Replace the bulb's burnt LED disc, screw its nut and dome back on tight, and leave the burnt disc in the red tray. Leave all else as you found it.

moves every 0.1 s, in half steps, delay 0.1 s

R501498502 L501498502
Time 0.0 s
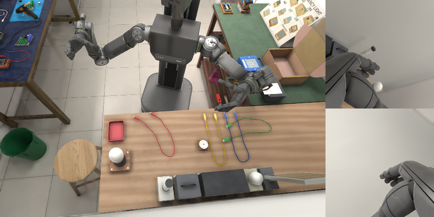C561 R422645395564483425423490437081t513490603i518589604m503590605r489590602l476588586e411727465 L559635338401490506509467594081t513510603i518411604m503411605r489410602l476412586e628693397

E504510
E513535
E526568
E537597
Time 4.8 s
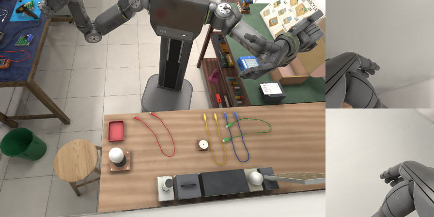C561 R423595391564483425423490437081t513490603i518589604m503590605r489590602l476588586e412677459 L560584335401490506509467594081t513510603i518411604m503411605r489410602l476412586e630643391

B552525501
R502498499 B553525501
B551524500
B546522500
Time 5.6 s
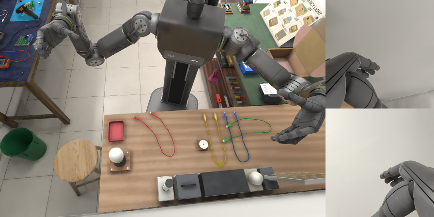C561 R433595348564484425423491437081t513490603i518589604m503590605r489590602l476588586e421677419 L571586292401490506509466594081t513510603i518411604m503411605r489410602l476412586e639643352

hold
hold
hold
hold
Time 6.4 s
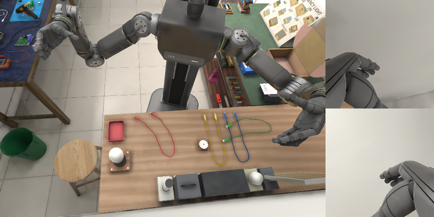C561 R433595349564484425423491437081t513490603i518589604m503590605r489590602l476588586e422677418 L571585292401490506509467594081t513510603i518411604m503411605r489410602l476412586e639643351

hold
hold
hold
Ri501500500r500489501l500497502
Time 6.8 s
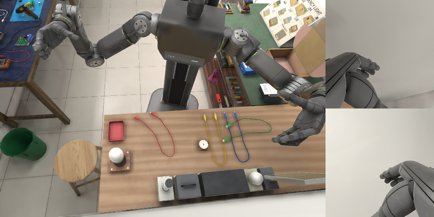C561 R433595349564484425423491437081t513490603i518589604m503590605r489590602l476588586e422677418 L571585292401490506509467594081t513510603i518411604m503411605r489410602l476412586e639643351

Rm501500500r500467495l501480506
Ri502500500m502500500r501449473l505453495
Rr502458459l506450470
Rr502481461l504470461
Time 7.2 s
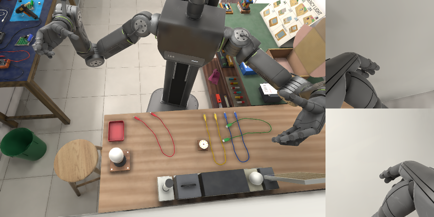C561 R433595349564483425423491437081t513490603i519589604m504590605r490553594l478562591e422677418 L571585292401490506509467594081t513510603i518411604m503411605r489410602l476412586e639643351

Rr501496482l500494473
Rl500501489
Rr500500497l500501496
R504498501501500502500
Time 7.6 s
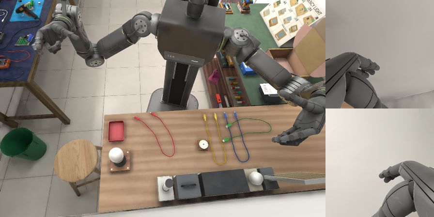C561 R433595349564483425423491437081t513489603i520589604m505590605r492533559l482533553e422677418 L571585292401490506509467594081t513510603i518411604m503411605r489410602l476412586e639643351

R513498494502498506500
R529500483502498514500
R547502468505496526500e490478486
R566506456509494537500e484466482
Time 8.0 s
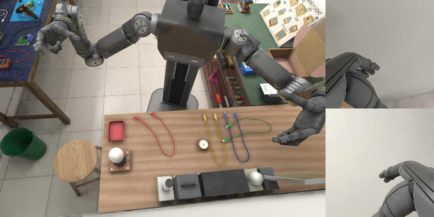C561 R434595348565486425424489436081t513489603i520589604m505590605r492533556l482533551e421676418 L570585292401490506509467594081t513510603i518411604m503411605r489410602l476412586e639643351

R584512444510492547500e480454481
R597522439512492557500e476444482
R604538434513492567500e475436484
R604556434515492575500e474430489
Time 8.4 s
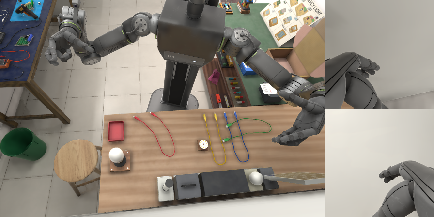C561 R447597339568505427430475433081t513489603i520589604m505590605r492533555l482533551e418670416 L570585292401490506509467594081t513510603i518411604m503411605r489410602l476412586e639643351

R596574437517492580500e474426495
R581592443518494584500e477424500
R561608451521496586500e476424511
R537622462523496585500e480424518
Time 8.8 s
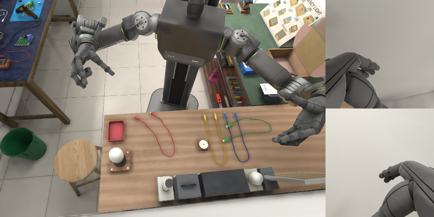C561 R462609328562540432448455427081t513489603i520589604m505590605r492533555l482533551e414658414 L571585292401490506509467594081t513510603i518411604m503411605r489410602l476412586e639643351

R513632473524498583500e481428528
R489634484525498578500e483440534
R472632496523500572500e488446537
R458624506523500564500e489458541
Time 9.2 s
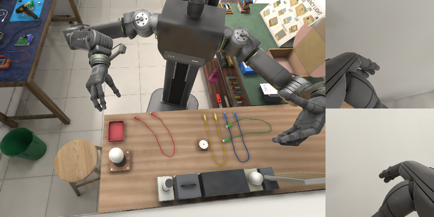C561 R465633323533573441475446419081t513489603i520589604m505590605r492533555l482533551e410645420 L571585292401490506509467594081t513510603i518411604m503411605r489410602l476412586e639643351

R452612514522500554500e493464540
R449600519522500546500e494472537
R454586522519500536500e497482532
R461568522517500529500e497486526
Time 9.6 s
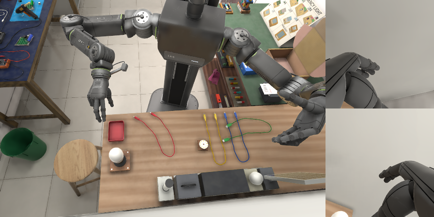C561 R458649324511585449490450414081t513489603i520589604m505590605r492533555l482533551e409641425 L571585292401490506509467594081t513510603i518411604m503411605r489410602l476412586e639643351

R470550519512500519500e499492519
R481528512508500512500e499494511
R492514507
hold
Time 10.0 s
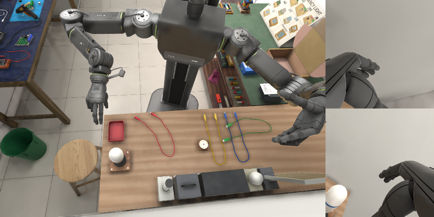C561 R452659327500589455496455411081t513489603i520589604m505590605r492533555l482533551e409639429 L571585292401490506509467594081t513510603i518411604m503411605r489410602l476412586e639643351

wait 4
R501498504
hold
R501496504
hold
hold
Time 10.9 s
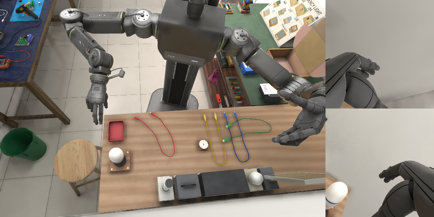C561 R452660327499590456496456410081t513489603i520589604m505590605r492533555l482533551e409638429 L571585292401490506509467594081t513510603i518411604m503411605r489410602l476412586e639643351

hold
R508512485508508498500t500501500i500497501m500499500
R518524468514516498500t500505501i500492501m500495500
R529536450522524496500i500493501
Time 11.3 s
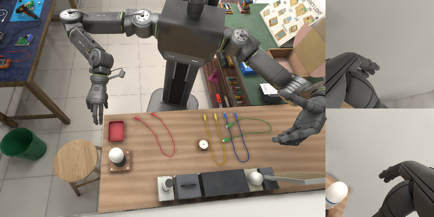C561 R452660327498591458495458410081t513490603i520587605m505589605r492533555l482533551e409639428 L571585293401490506509467594081t513510603i518411604m503411605r489410602l476412586e639643351

R537542441526528495500t500507501i500496500m500495500
R540544436527530494500i500499500m500495500
R540546436527530494500t500511502i500495501m500495501r500500499l501500499e544512371
R540546436527530494500t500501500i500499500m500498500r500501500e546494380
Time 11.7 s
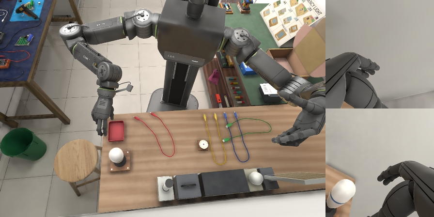C561 R457668317496596471480471406071t513498605i520581606m505582605r492533555l482533551e412643410 L571585292401490506509467594081t513510603i518411604m503411605r489410602l476412586e639643351

R538546439526530495500t500508501i500497501m500496500e553480387
R532540447524528495500t501518499i500492500m500491499r500500498l500500498e549470404
R527532457518522497500t500496499i500502499m500501500r500499500l500499500e543470425
R515518473512514499500r500500501
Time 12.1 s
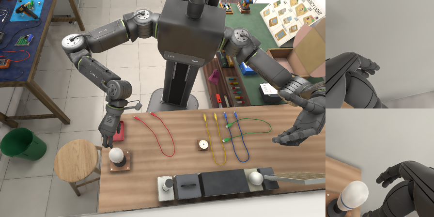C561 R463675308496599487464486408050t513512606i520574606m505575605r492534554l482533549e420641392 L571585292401490506509467594081t513510603i518411604m503411605r489410602l476412586e640643351

R507508488l500500501
hold
hold
hold
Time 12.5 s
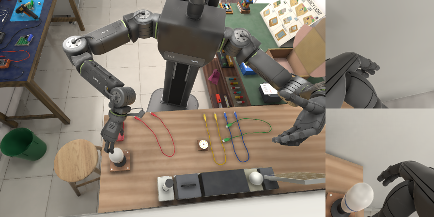C561 R465677305496599491460490409069t513499604i520580605m505580605r492534556l482533550e423638386 L571585292401490506509467594081t513510603i518411604m503411605r489410602l476412586e640643351

hold
hold
hold
R499498502
hold
R498498501
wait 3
R495510483505508496500e511490482
R490524465512516492500t500501500i500499500m500499500e523486466
